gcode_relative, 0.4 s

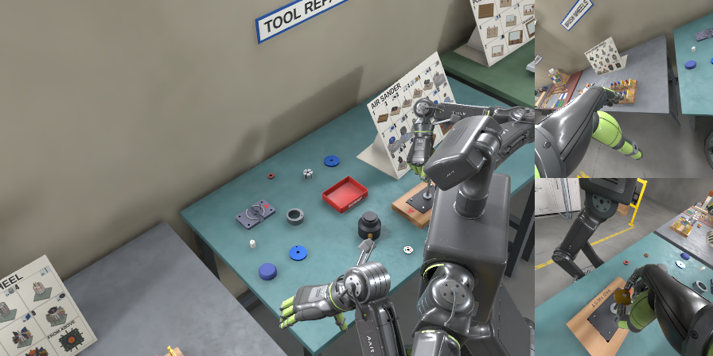R 121 -418 986, -32 7 -94, 22 98 0, 16, tips 17 25 107, 17 67 108, 6 44 66, -10 42 59, -21 41 53. L 287 340 1250, 0 0 -100, -100 0 0, 96, tips 15 12 123, 21 -106 124, 4 -106 125, -13 -107 122, -28 -104 102. Base. Camera 88 928 2266, 30 -66 -69, -94 -33 -10

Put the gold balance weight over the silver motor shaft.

T1 G91 G1 X-4.5 Y-0.5 Z-7.3 A0.0 B-0.4 C-1.5 S0.8
T1 M100 (middle) 0.0 0.5 -1.2
T1 M100 (ring) 0.2 0.9 -0.9
T1 M100 (little) -0.3 0.5 -1.0
T2 G91 G1 X1.2 Y0.0 Z-0.3
